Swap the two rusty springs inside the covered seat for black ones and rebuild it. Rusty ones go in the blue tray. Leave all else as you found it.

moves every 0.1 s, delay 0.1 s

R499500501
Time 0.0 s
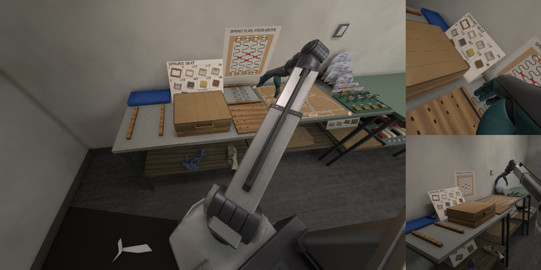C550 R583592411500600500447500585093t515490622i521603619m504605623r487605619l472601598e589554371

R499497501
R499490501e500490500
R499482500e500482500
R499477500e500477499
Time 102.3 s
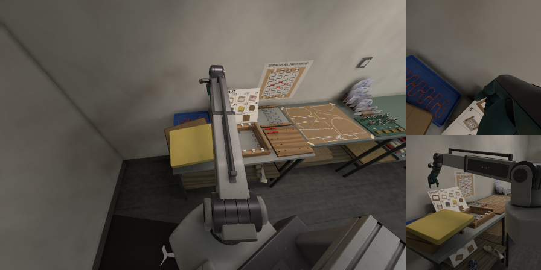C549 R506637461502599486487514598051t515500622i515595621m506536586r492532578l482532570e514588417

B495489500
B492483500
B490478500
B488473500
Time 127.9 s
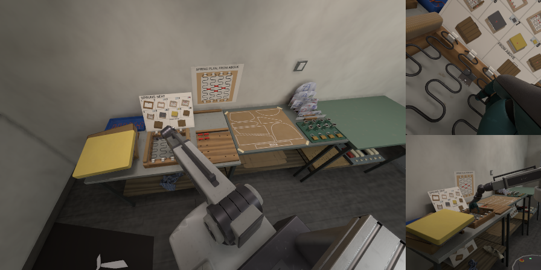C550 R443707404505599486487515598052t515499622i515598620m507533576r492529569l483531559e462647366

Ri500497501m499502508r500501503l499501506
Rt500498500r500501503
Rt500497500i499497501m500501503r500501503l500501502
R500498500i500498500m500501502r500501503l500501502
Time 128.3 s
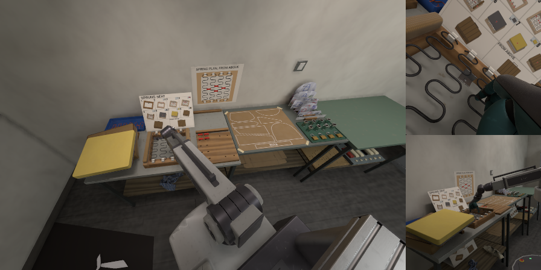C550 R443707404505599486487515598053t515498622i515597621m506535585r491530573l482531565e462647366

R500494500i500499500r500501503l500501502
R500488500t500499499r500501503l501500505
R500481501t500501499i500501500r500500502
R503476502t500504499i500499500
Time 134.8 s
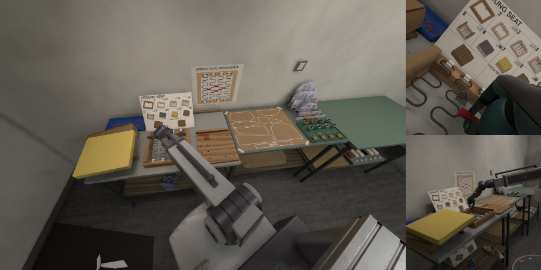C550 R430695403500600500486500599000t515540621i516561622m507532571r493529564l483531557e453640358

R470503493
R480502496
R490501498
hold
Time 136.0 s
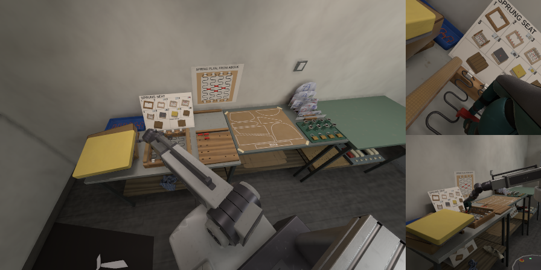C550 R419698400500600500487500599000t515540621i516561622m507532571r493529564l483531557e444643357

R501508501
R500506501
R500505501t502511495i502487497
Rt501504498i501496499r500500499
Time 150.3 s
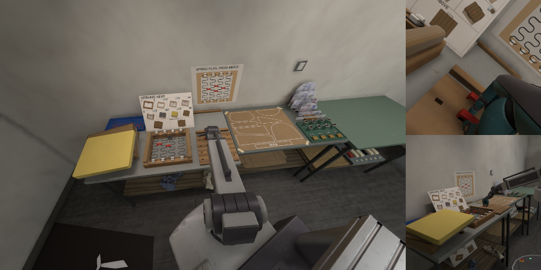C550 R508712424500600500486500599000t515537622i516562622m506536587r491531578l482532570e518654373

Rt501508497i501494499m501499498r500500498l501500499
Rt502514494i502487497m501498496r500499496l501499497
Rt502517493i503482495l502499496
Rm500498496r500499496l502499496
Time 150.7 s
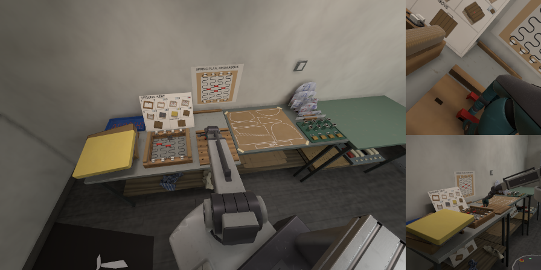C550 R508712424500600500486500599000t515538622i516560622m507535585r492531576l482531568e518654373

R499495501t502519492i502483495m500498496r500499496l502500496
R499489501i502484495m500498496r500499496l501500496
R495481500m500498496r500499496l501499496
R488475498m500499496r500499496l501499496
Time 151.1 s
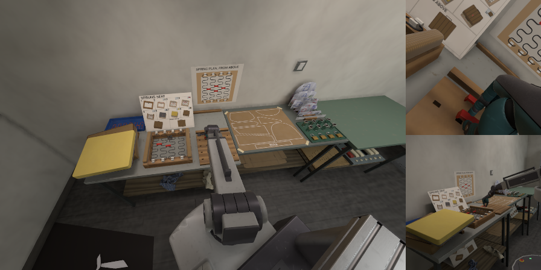C550 R507708424500600500486500599000t515538622i517559622m507533581r492529571l484530562e518651373

R474473496m500499496r500499496
R462475493i502485495m500499496r500499496
R454476492500499500500m500499496r500499496l500501499
R452478491t503520492m500499496r500500496
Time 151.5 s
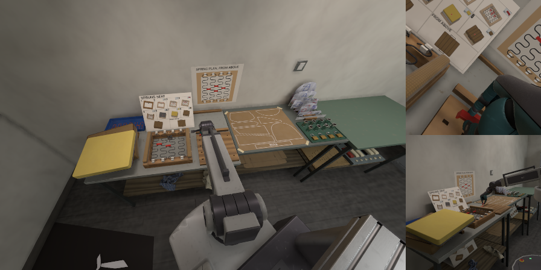C550 R496698421500600500486500599000t515538622i516559622m506532577r492528568l484530559e510644371

R449486491m501499496l500501499
R447493491
R447498490m500500497r500500497
R447500490
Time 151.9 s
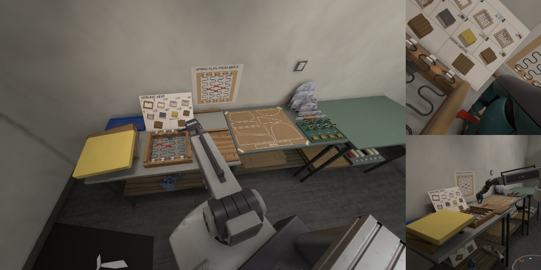C550 R472693416501600500486500599000t515538622i516559622m507532573r492528565l483531557e489638367

R449502491
R452503492t504520491m500501498r500501498
R454504492
R456505492
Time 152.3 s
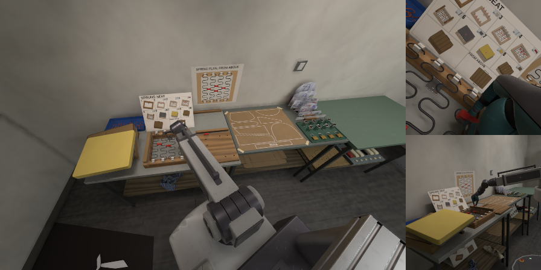C550 R451694412501600500486500599000t515538622i516559622m507533570r492529564l483531557e472639365

R459505493
R463505494
R473504496
R483503497
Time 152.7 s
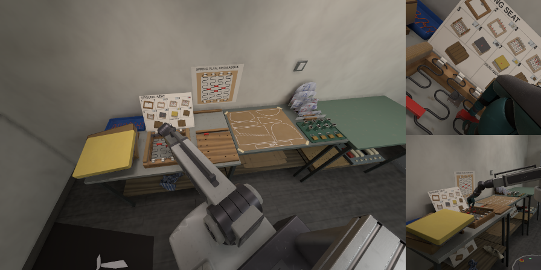C550 R437695409500600500486500599000t515538622i516559622m507533570r492529564l483531557e461640363

R492501499
hold
hold
hold
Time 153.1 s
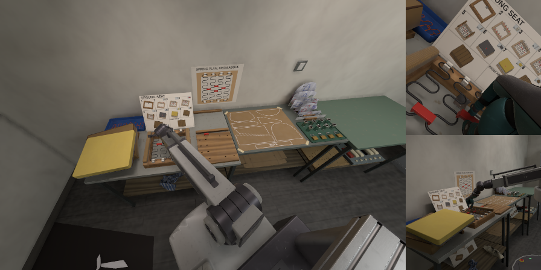C550 R434696408500600500486500599000t515538622i516559622m507533570r492529564l483531557e458641363

hold
hold
R501500501
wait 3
R500505501
R500510501
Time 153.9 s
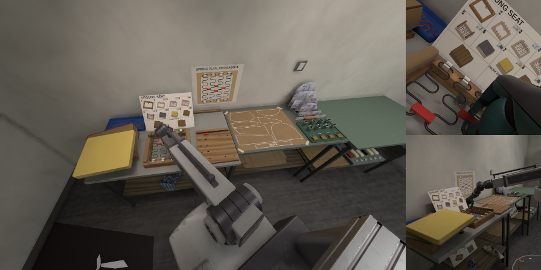C550 R434696408500600500486500599000t515538622i516559622m507533570r492529564l483531557e458641363

R500512501
R500510501
R500509501
R500507500t503516494i502489497
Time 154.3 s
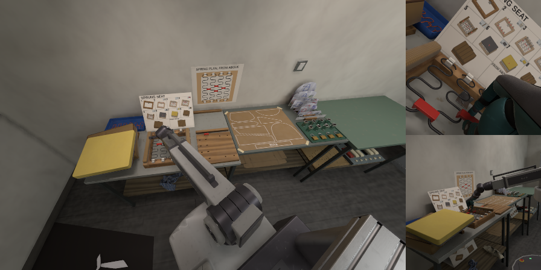C550 R434701409500600500486500599000t515538622i516559622m507533570r492529564l483531557e458645363

R500505500t501505498i501496499r500500499
Rt500499500i500501500r500500499l500499500
R501501501r499500500l499500500
Rt500499500r499500500l500501500
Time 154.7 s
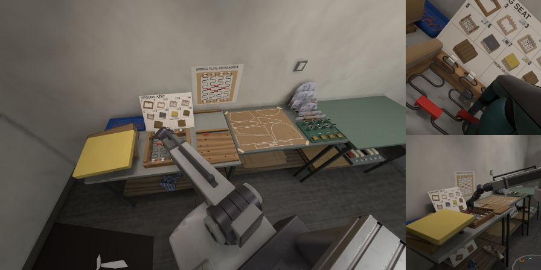C550 R434702408500600500486500599000t515536622i516561622m507533570r492529564l483530556e458646363

Ri499500500r500501500l501501500
R500500501t500497500i499502501r501500500l501500500
Rt500493499i499506501m500500504r500500503l500499504
Ri499506501m500501506r500499506l500500504
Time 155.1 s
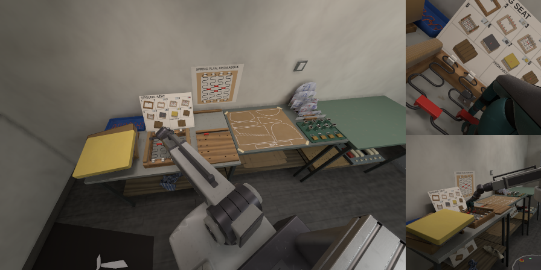C550 R434702408500600500486500599000t515533622i516563622m507533571r493529565l483531557e458646363

Ri500503501m500502511r499502510l499501507
Rt500498500i500501500m500501506l500500505
R500498501m500501503r499502506l500501509
R500493501m499502507r499501504l500501507
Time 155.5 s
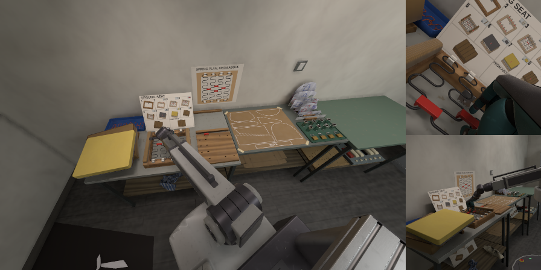C550 R434702408500600500486500599007t515528622i515567623m507534580r492530575l482531564e458646363

R504487502l500501506
R512483505
R524483509m500501502
R539489514l500501501
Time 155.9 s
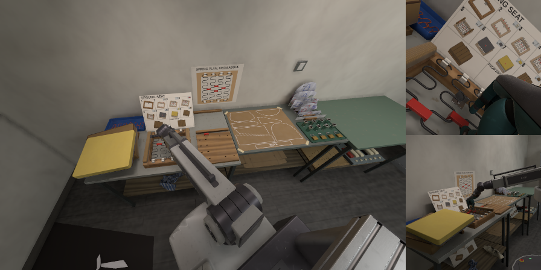C550 R439696410500600500486500599008t515528622i515567623m506536586r491531579l482532570e462641364

R551495518
R557497520
R558497520
R558498520
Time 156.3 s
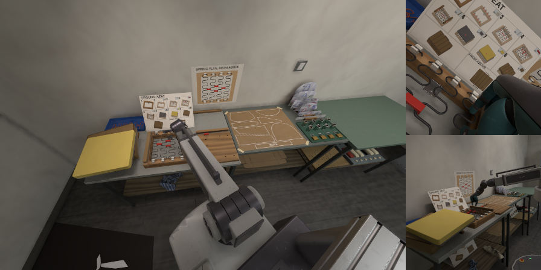C550 R461694418500600500485500599008t515528622i515567623m506536586r491531579l482532570e481639370

R558499520
R558502520
R556507520
R553513519
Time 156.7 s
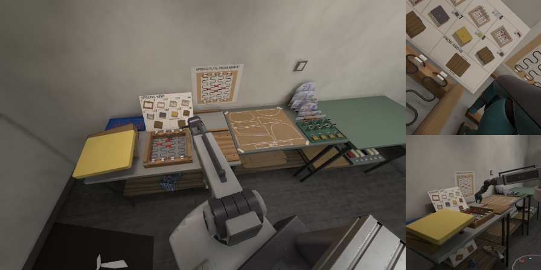C550 R485694426499600500485500599008t515528622i515567623m506536586r491531579l482532570e500640376

R550517517
R543517515
R535514513
R524510509
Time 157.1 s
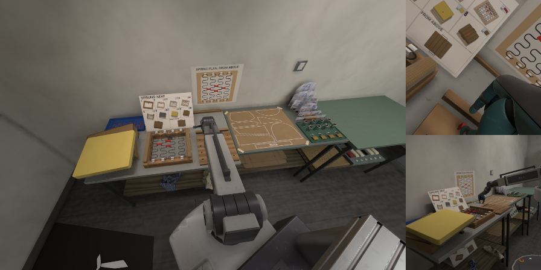C550 R504701433499600500485500599008t515528622i515567623m506536586r491531579l482532570e515645382

R514506505
hold
hold
R499500501
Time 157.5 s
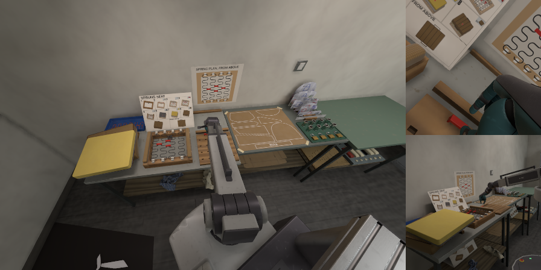C550 R507703434500600500486500599008t515528622i515567623m506536586r491531579l482532570e518647383

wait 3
R499500500
hold
hold
R499504501
R499508502
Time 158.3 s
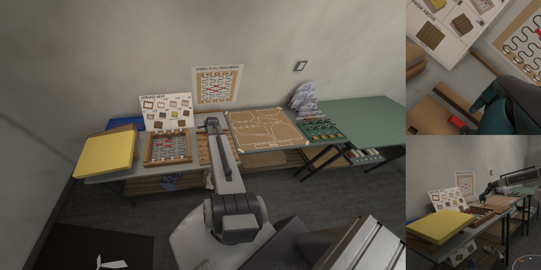C550 R507703434500600500486500599008t515528622i515567623m506536586r491531579l482532570e517647383

R500512502
R500514502
R500515501
R500513501
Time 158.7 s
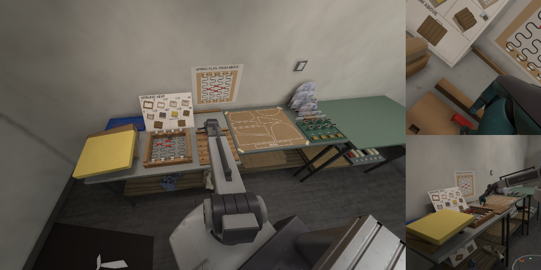C550 R507708435500600500486500599008t515528622i515567623m506536586r491531579l482532570e517650384

R500511500
R499508500t500501500i500498500
R499505501t500505500i501494499
hold
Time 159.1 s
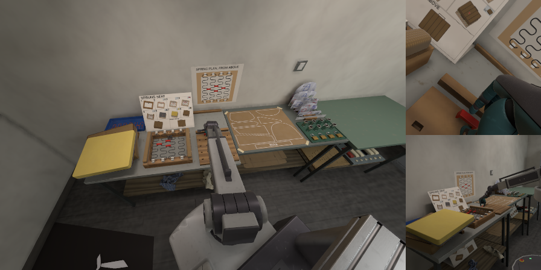C550 R507712434500600500486500599006t515529622i516565623m506536586r491531579l482532570e517655384

Rt500504500
Rt500504500i500502500
Rt499504500
Ri499503501
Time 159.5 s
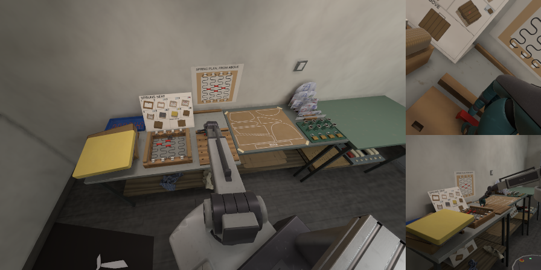C550 R507712435500600500486500599000t515535622i516563622m506536587r491531579l482532570e517655384

Rt500504500i499503501
Rt500504500i499501500
Rt500504500i500498500
Rt500504500
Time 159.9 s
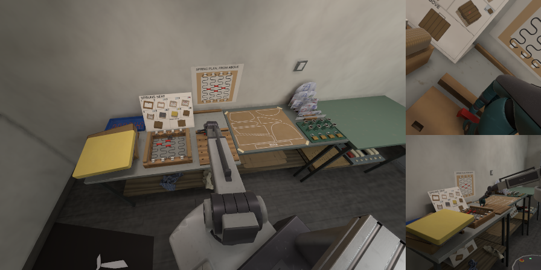C550 R507712435500600500486500599000t515539622i515565623m506536587r491531579l482532570e517655384

Rt500504500i500499500
Rt500503498
Rt501510495i501492498m500498497r501499496l501500498
Rt502516492i502485496m500498496l501499496
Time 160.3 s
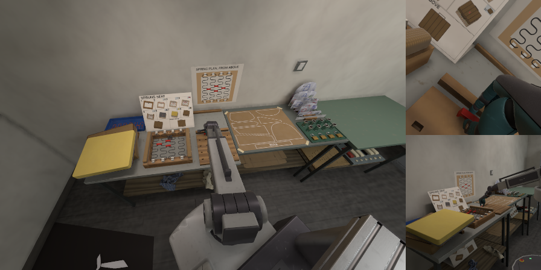C550 R507712435500600500486500599000t515540621i515564622m506537586r491531578l482532570e517655384

Rt502516493i503484496m500498496r500499496l502499496
Rm500498496r500499496l501499496
Rm501498496r500499496l501499496
Rm501498496r500499496l501499496
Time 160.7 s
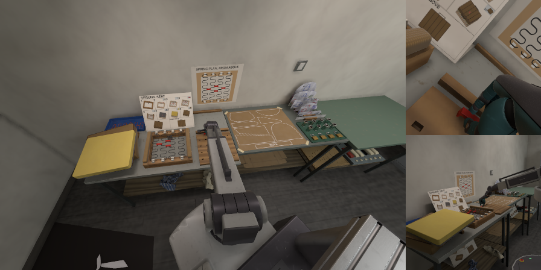C550 R507712435500600500486500599000t515541621i517563622m506535584r492530574l483531565e517655384

R500496500m500498496r500499496l501500496
R500491500m500498496r500499496l501500497
R497482499
R492476497m500499496r500499496l500500498
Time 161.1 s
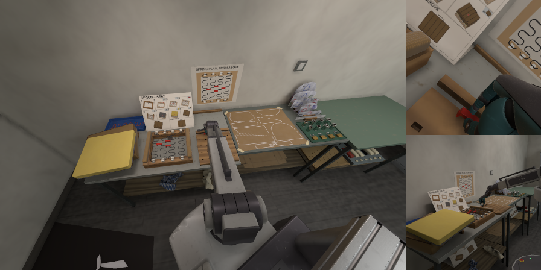C550 R507708434500600500486500599000t516541621i517563622m506534581r492529569l484530560e517651384

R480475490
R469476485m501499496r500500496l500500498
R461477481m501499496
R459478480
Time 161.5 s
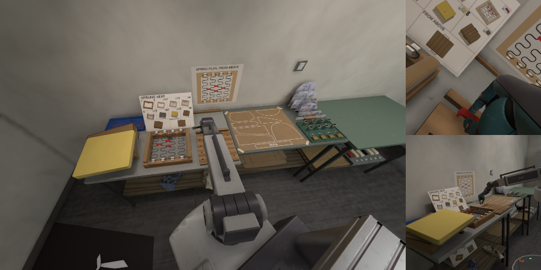C550 R497699429500600500486500599000t516541621i517563622m507534578r492528566l484530557e511645379

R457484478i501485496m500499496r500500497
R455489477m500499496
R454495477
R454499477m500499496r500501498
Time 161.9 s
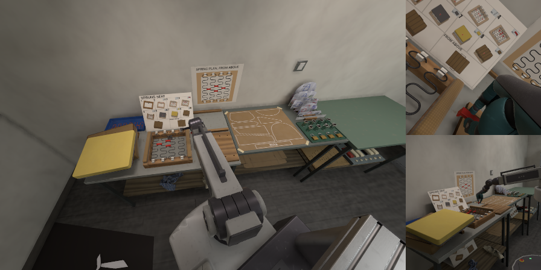C550 R477692418500600500486500599000t516546619i516557621m507533573r492528565l483530556e493638368

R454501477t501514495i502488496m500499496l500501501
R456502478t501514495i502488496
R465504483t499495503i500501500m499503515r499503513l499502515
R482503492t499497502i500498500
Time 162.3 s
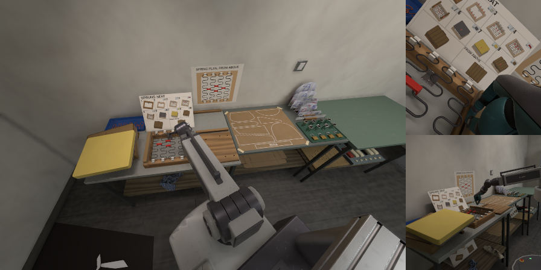C550 R461693410500600501486500599000t516547620i517557621m507533572r492529565l483531557e482638362

Ri500499500r499502511
hold
R501500501500500500500t499494500i500502500m501501503
R505500503500501501500t498490500i499505501m501501503
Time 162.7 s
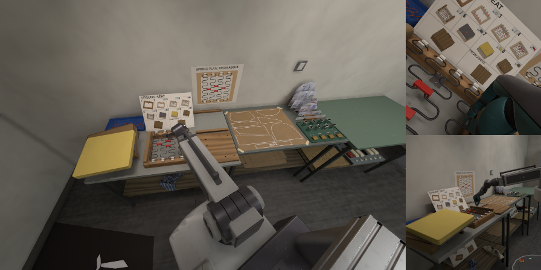C550 R458693408500600500486500599000t517542622i517557621m506535583r491532579l482532570e478639360

R511500506500502503500t498488500i499508502
R521499511500504505500t499488500i499510502m500501502r500500499
R530499515499506506500t499488500i499510501
R535499518499507508500t500488500i500511501
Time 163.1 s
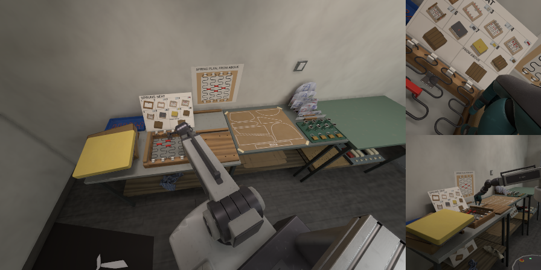C550 R466693412494600500491500600010t515527622i515568623m506536586r491532579l482532571e486639363

R536499519500507508500t500488500i500511500
R536501518500507508500t500489500i500511500
R534505517500506507500
R524514512500505505500
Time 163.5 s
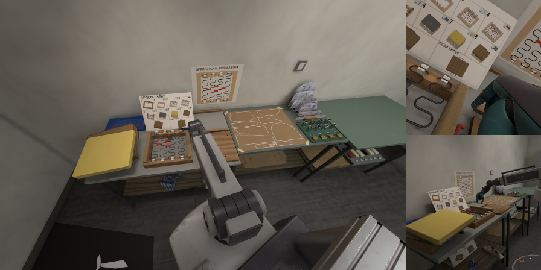C550 R480694420482598500501500600029t515514622i515581623m506536587r491532579l482532571e500640369

R513523507500503503500
R504529503
R500528502
R498522501
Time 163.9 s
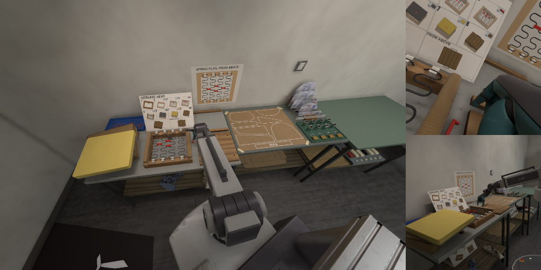C550 R483704422479598501503500600031t515513622i515582623m506536587r491532579l482532571e503649370

R499515500
R499507500
hold
hold
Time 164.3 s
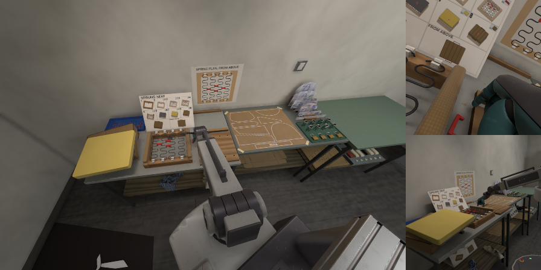C550 R483708421479598501503500600031t515513622i515582623m506536587r491532579l482532571e503652370

R500501501
R499505502
R497510502
R496515502
R495518502
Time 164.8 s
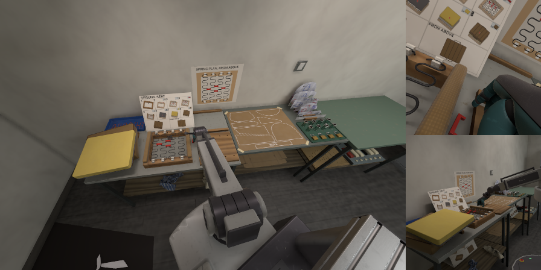C550 R482711422479598501503500600031t515513622i515582623m506536587r491532579l482532571e502655371

R495517502
R496513502
R498507501
hold
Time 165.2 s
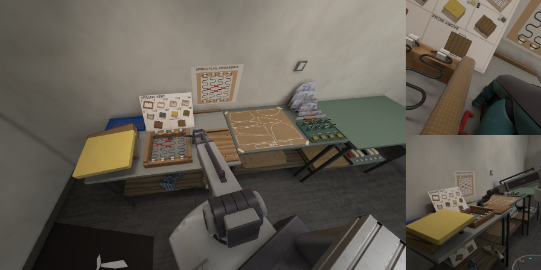C550 R480717422479598501503500600031t515513622i515582623m506536587r491532579l482532571e500660372

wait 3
R500501501
hold
R500501501
R500502501
R500503500
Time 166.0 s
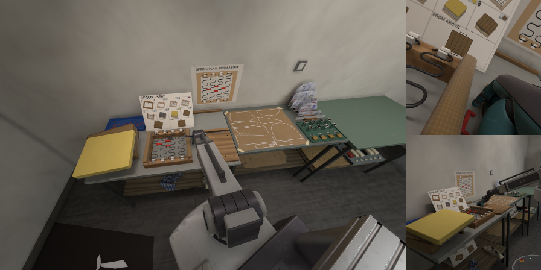C550 R480717422479598501503500600031t515513622i515582623m506536587r491532579l482532571e500660372

R500503500
R499503501
R499502501
R500500501
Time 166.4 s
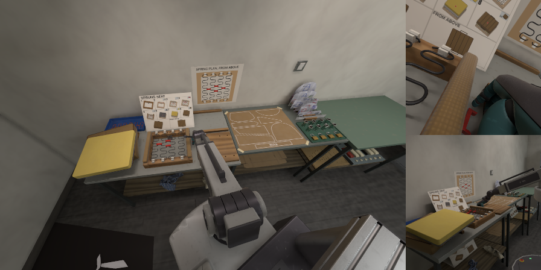C550 R480719422479598501503500600031t515513622i515582623m506536587r491532579l482532571e500661372

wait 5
Rt501501500i500502500
Rt501505500i500499500
R500499501499499500500t500506500i500498500
Rt500504500i500497500
Ri500497500
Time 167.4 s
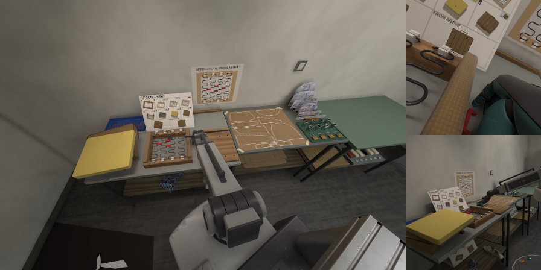C550 R480718422479598500503500600027t515517622i515581623m506536587r491532579l482532571e500661372

Ri500497500
Ri500497500
Rt500501500i500497500
Rt500502500i500497500
Rt500503500i500495500
Rt500504500i500494500
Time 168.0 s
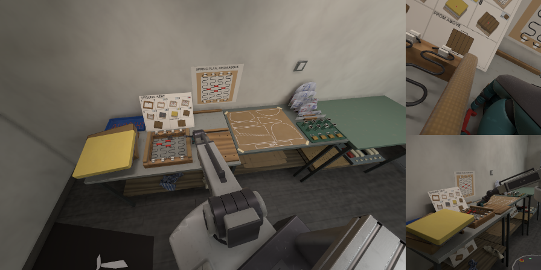C550 R480718422479598500502501600022t515519622i516576623m506536587r491532579l482532571e501661372

Rt500504500i500494500
Rt500501500i500495500
Rt500505498i500493499m500500499r500499498l500500499
Rt501512497i501487498m500498496r500499496l501499497
